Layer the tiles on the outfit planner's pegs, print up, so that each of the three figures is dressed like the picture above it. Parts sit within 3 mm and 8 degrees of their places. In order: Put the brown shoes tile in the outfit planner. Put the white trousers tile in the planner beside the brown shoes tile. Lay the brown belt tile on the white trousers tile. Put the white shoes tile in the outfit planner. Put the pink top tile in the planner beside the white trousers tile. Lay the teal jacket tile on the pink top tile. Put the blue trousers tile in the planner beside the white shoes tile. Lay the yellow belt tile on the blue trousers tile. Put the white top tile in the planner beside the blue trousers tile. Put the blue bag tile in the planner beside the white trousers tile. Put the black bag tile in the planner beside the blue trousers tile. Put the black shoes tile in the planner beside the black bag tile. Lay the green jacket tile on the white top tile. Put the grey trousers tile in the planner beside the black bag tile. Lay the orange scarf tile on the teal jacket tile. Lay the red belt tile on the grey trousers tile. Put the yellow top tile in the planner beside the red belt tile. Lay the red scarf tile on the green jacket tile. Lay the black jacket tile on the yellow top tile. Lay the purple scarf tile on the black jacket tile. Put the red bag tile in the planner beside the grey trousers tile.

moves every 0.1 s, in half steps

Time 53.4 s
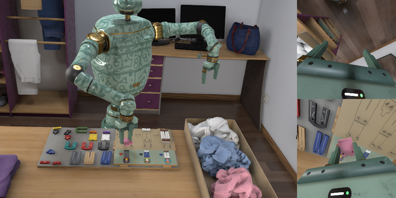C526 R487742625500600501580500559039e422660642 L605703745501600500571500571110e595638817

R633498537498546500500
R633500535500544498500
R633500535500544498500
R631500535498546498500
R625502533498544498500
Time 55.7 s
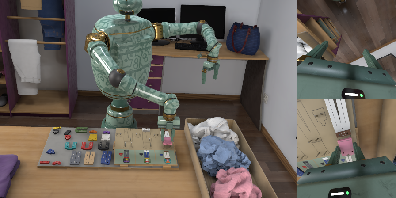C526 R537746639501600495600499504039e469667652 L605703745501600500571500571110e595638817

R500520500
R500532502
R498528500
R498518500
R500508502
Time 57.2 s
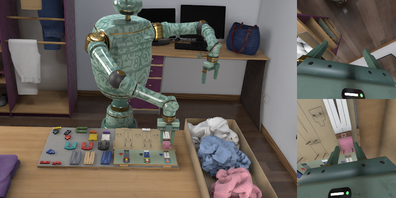C526 R536748639501600495600499504044e469668652 L605703745501600500571500571110e595638817

R411464492500500500520
R385482490
R373494491502500500500
R367500491504500502500
R367500491
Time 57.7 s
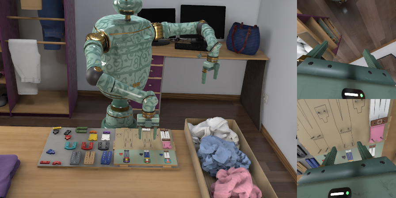C526 R507743636501600495600499504064e439661641 L605703745501600500571500571110e594638817

R367500491
R367500489502500502500
R367500489
R369502491504500502500
R369500491
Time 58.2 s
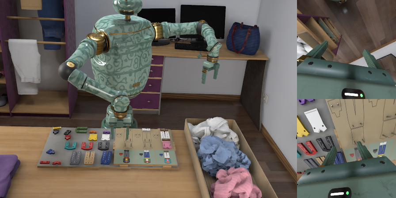C526 R472743633501600497600499503064e407657644 L604703745501600500571500571110e594638817

R369500491
R369500491
R369500489502500502500
R369498489
R371500491502500502500
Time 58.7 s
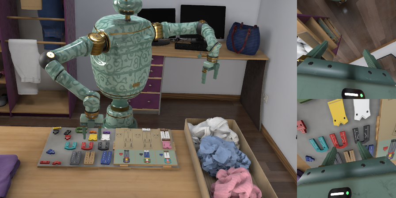C526 R436743630500600498600500504064e382649658 L604703745501600500571500571110e594638817

R375508491
R387520492502500500500
R425534495502500500500
R464540499502500502500
R488530499
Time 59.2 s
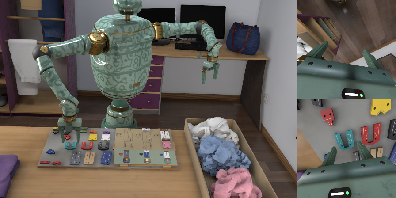C526 R412750628500600500600500503064e374645664 L604702745501600500571500571110e594638817

R500512500
R500502502
R500500502
hold
hold
hold
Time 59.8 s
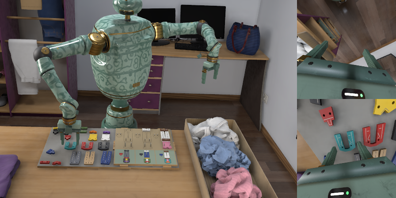C526 R412752628500600500600500504064e375646664 L604702745501600500571500571110e594638817

hold
hold
R502500500
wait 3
R498506502
R496512502
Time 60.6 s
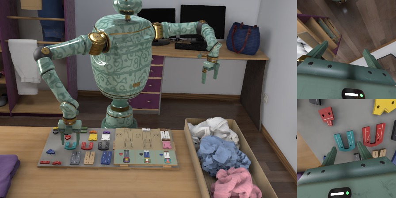C526 R413752628500600500600500503064e375646663 L604702745501600500571500571110e594638817

R496516502
R498516500
R500512500
R500508500500500500487
hold
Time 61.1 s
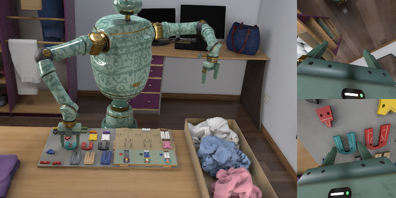C526 R412756628500600500600500504063e377648662 L604702745501600500571500571110e594638817

hold
hold
R500496502
R500474502
R506450500
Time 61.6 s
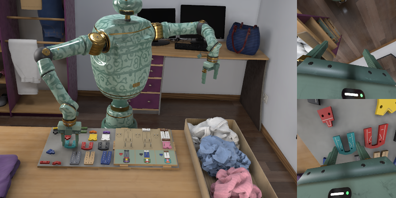C526 R412752628500600500600500503056e376647663 L604703745501600500571500571110e594638817

R534434502e481490519 Le498500500
R568434503
R601458505
R621486506
R631498507
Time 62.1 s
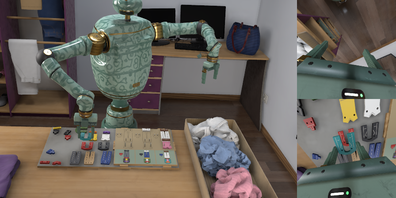C526 R436742629499600500600501504056e379648660 L604703745501600500571500571110e595638817

R631500507500500498500
R631500507e586524444
R631500507
R631498507
R629498507
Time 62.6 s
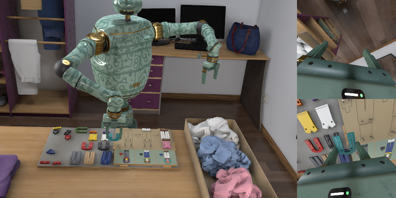C526 R471742632500600501600500503056e404655645 L605703745501600500571500571110e595638817

R629498507
R629500507
R629500507
R629498507
R629498507
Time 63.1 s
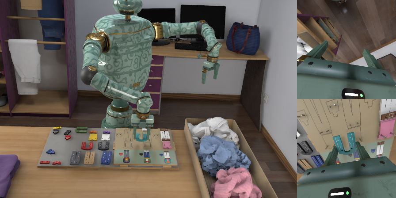C526 R506742634499600501600501504056e436660641 L605703745501600500571499571110e595638817

R629498507
R627500507
R621504506
R588512504
R550520502
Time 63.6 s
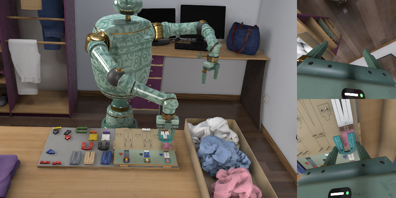C526 R535743636499600501600501504056e468665651 L605703745501600500571500571110e594638817

R520518501
R504510498
hold
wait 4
R498498500
hold
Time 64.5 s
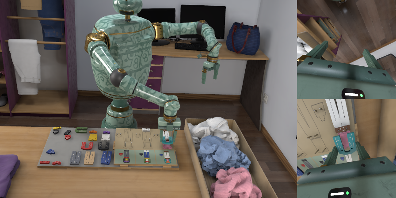C526 R537745636500600500600500504056e471667654 L605703745501600500571500571110e594638817

R498498500
hold
R498500500
hold
R500502500
R500504500
R500508500
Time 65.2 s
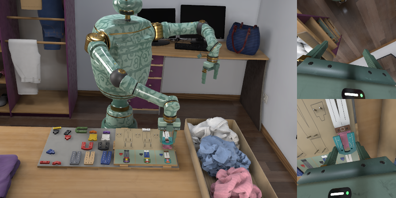C526 R537746636500600500600500504056e471667654 L605703745501600500571500571110e594638817

R500512500
R500518500
R498522500
R498518500
R500512502
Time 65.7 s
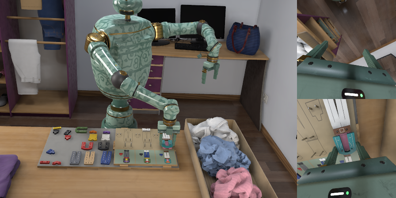C526 R537751635500600501600500504056e472670656 L605703745501600500571500571110e594638817

hold
hold
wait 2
R498500500500500500510
R498500500500500500505
hold
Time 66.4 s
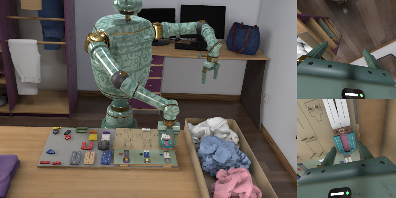C526 R537751636500600500600500504063e473671656 L605703745501600500571500571110e594638817

hold
R498486500
R496466498e489474483
R473458488
R434464471500502500500
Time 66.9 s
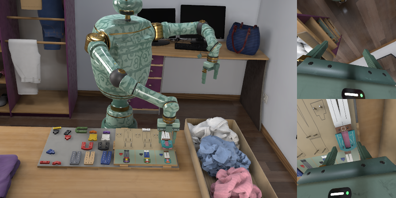C526 R537747635500600500600500504061e469666652 L605703745501600500571500571110e594638817

R401478457500502500492
R384490450500502500500
R378496448500504500500
R378500448
R378500450502504502500
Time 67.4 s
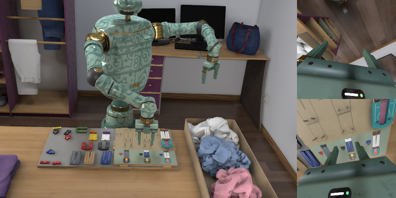C526 R506743621501600499600499501053e440662642 L605703745501600500571500571110e594638817

R376500451502504502500e407484494
R378500448500504502500
R378498448500504500500
R382504450
R386512454500504502500
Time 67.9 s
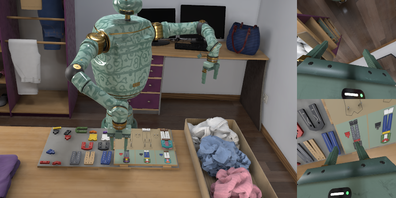C526 R473744607501600500600499498053e416659642 L604703745501600500571500571110e594637817

R409526464
R448540480
R481538491500500500500
R496520498
R500506502
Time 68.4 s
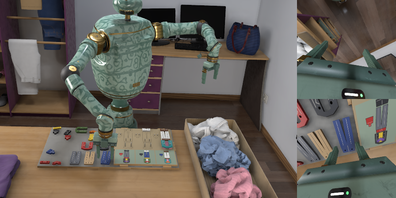C526 R460751602500600500600500496053e412662644 L605703745501600500571500571110e594638817

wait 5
R500498500
hold
hold
R502506500
R502512498
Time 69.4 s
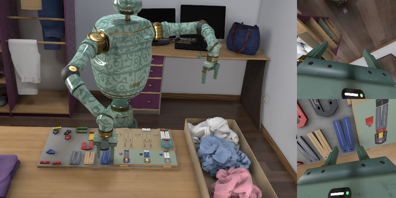C526 R460752602500600500600500496053e413662644 L604702745501600500571500571110e594637817

R502516498
R500516500
R500512502500498500500
R500506502500498500489
R500502500
